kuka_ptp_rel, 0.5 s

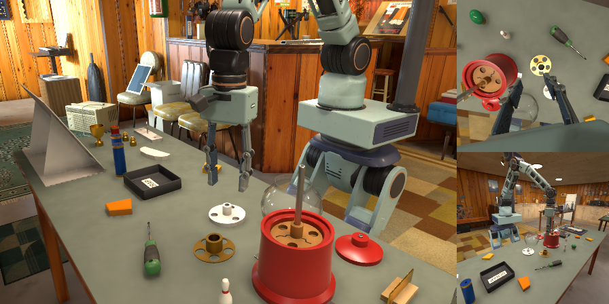R joints -4 34 17 98 -13 49 -7, 523 140 191, 1 0 -100, 54 -84 1, 55. Torso joints 379. Base. Camera 864 665 486, -51 -78 -36, -84 55 0

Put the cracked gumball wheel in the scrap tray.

PTP_REL {A1 -7.54, A2 -7.80, A3 2.79, A4 -3.82, A5 2.45, A6 11.56, A7 7.93}
